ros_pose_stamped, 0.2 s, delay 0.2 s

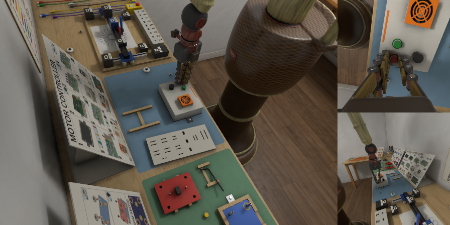R 478 97 68, 1 1 -100, 93 38 1, 20. Base. Camera 775 703 755, -24 -54 -81, -96 27 10
pose: {position: {x: 0.4779, y: 0.0969, z: 0.0684}, orientation: {x: 0.559, y: 0.829, z: 0.005, w: 0.001}}
gripper: {position: 0.0201}
base: {forward: 0.0000, left: 0.0000, turn_left: 0.000}

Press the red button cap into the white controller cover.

pose: {position: {x: 0.4782, y: 0.0972, z: 0.0925}, orientation: {x: 0.559, y: 0.829, z: 0.005, w: 0.001}}
base: {forward: 0.0000, left: -0.0001, turn_left: 0.000}
